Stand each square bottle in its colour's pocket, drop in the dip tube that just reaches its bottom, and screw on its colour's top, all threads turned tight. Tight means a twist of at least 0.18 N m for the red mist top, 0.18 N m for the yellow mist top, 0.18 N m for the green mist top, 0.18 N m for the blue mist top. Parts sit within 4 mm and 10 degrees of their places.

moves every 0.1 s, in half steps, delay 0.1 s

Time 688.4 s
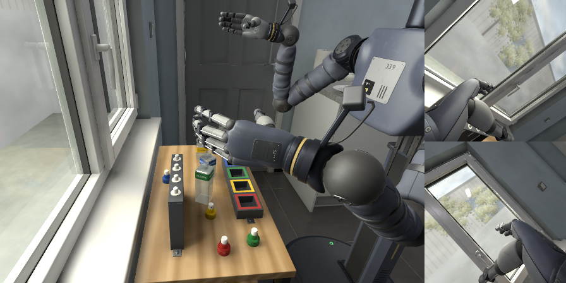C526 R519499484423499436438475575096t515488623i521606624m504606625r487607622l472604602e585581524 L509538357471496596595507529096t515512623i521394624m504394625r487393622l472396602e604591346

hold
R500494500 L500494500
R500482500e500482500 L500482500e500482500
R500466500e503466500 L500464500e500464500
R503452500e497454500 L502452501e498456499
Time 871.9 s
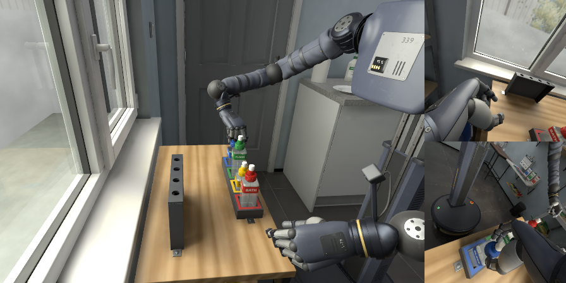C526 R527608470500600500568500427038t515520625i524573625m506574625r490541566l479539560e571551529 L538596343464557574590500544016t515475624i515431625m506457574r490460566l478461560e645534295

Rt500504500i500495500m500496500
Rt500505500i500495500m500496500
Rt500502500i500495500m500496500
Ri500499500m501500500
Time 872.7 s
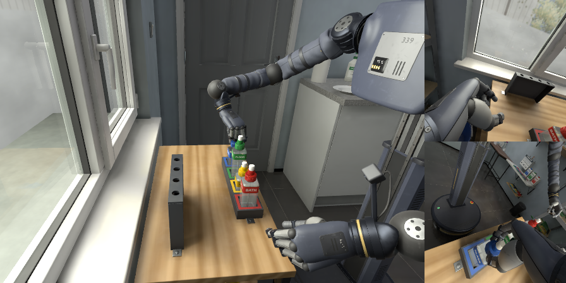C526 R527608470500600500568500427028t515526624i524568625m506569625r491541564l479539558e571551529 L538596343464557574590500544016t515475624i515431625m506457574r490460566l478461560e645534295

R500500500500542500500m500490497r499500497l500500497
R500500500500580500500i498489497
R500500500500598500500r500500497l500500498
R502500501500600500500l501501498
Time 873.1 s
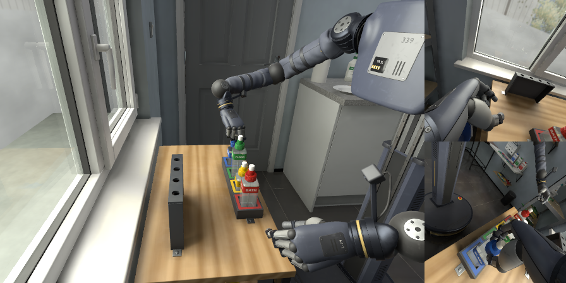C526 R527608470500600501533501406027t515526624i524568625m506569625r490540561l479539555e580550538 L538596343464557574590500544016t515475624i515431625m506457574r490460566l478461560e645534295

R499500502499598502500r500501497l501501498
R498500499499596502500e561496535
R501500496499596502500r500501498l500501498e575542505
R501500498499596502500e583574478
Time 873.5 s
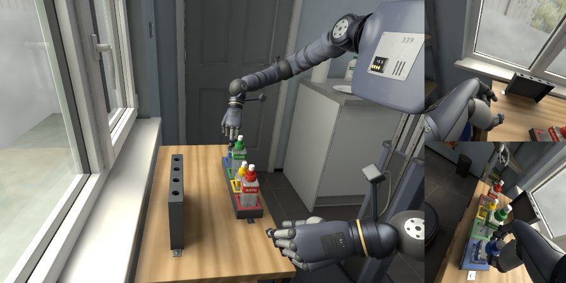C526 R526608470500600500461501408027t515526624i524567625m506569625r490541558l479540553e594552544 L538595343464557574590500544016t515475624i515431625m506457574r490460566l478461560e645534295

R499500502500598500500
R498500503502602501500r499501499l499501499e565586436
R497500500502602501500
R499500502502602501500
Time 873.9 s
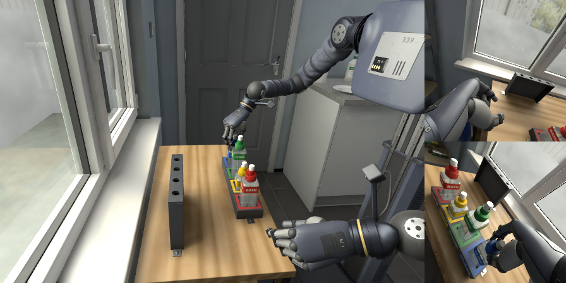C526 R526609470500600499409500460027t514526624i524567625m506569625r490542557l478542551e609570531 L538595343464557574590500544016t515475624i515431625m506457574r490460566l478461560e645534295

R499500502503602500500
R500500500501602498500
R500500500501602498500
R503502500503602500500e478532382
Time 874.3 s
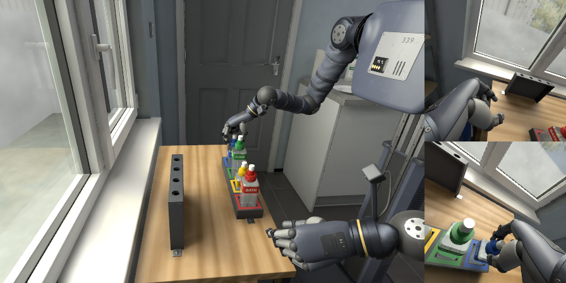C526 R526609470500600499406500535027t514526624i524567625m506569625r490542556l478542551e612584505 L538595343464557574590500544016t515475624i515431625m506457574r490460566l478461560e645534295

R501500498503602500500t504520494r500501499e464516393
R501500498501598498500
R502500497501566498500
R502498497501526498500
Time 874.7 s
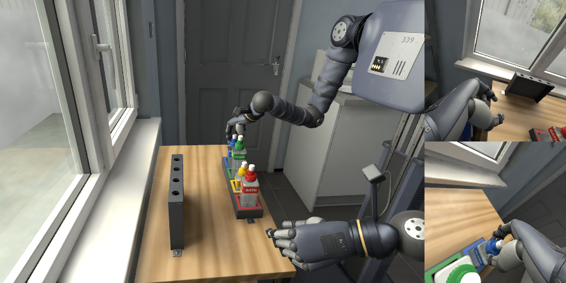C526 R526609470499600499453500588027t515526624i524567625m506568625r490543556l478542551e606586485 L538596343464557574590500544016t515475624i515431625m506457574r490460566l478461560e645534295

R501498498501506498500
hold
R500500500t503517496i499491498m500492497
R500500500500502500500t501507499i499496499m500497499
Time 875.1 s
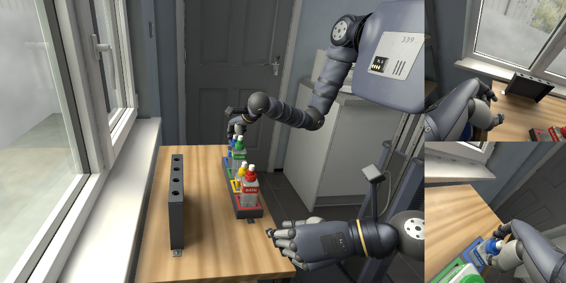C526 R526609470500600500458500591027t515526624i524567625m506568625r490543556l478542551e605586484 L538595343464557574590500544016t515475624i515431625m506457574r490460566l478461560e645534295

R500500500500506500500t500499500i500501500m500501500
Rt500499500i500502500m500502500
Rt500498500i500503500m500503500
R500500500500498500500t500497500i500504500m500504500
